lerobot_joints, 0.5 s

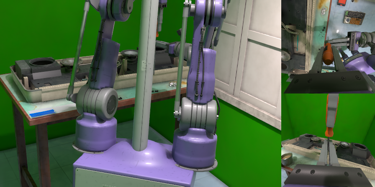R joints -8 9 126 95 52 79, 482 89 273, 50 87 0, 87 -50 0, 4. L joints -11 17 63 -2 82 161, 480 86 340, 0 0 -100, -50 -87 0, 26. Torso joints 272. Camera -1239 -257 740, 90 21 -38, 24 -97 3
{"right_j1.pos": -8.4, "right_j2.pos": 8.9, "right_j3.pos": 126.5, "right_j4.pos": 95.4, "right_j5.pos": 52.2, "right_j6.pos": 79.5, "right_grip.pos": 5, "left_j1.pos": -11.0, "left_j2.pos": 16.6, "left_j3.pos": 63.5, "left_j4.pos": -1.8, "left_j5.pos": 81.6, "left_j6.pos": 161.1, "left_grip.pos": 32, "t1.pos": 271.8}

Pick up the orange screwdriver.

{"right_j1.pos": -8.4, "right_j2.pos": 8.9, "right_j3.pos": 126.5, "right_j4.pos": 95.5, "right_j5.pos": 52.3, "right_j6.pos": 79.5, "right_grip.pos": 30, "left_j1.pos": -11.0, "left_j2.pos": 16.5, "left_j3.pos": 63.4, "left_j4.pos": -1.8, "left_j5.pos": 81.6, "left_j6.pos": 161.1, "left_grip.pos": 0, "t1.pos": 271.8}
